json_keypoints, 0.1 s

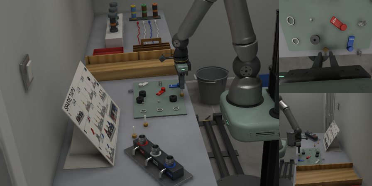R 304 -143 868, 0 0 -100, 4 -100 0, 24. Base. Camera 488 1516 1710, 1 -89 -46, -100 3 -8
{"arm": {"points": [304.2, -143.7, 988.4, 303.2, -121.4, 868.5, 305.0, -165.6, 868.4]}, "base": [0.0, 0.0, 0.000]}

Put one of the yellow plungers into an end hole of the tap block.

{"arm": {"points": [303.9, -144.3, 975.4, 302.9, -121.9, 855.5, 304.8, -166.1, 855.4]}, "base": [0.0, 0.1, 0.000]}
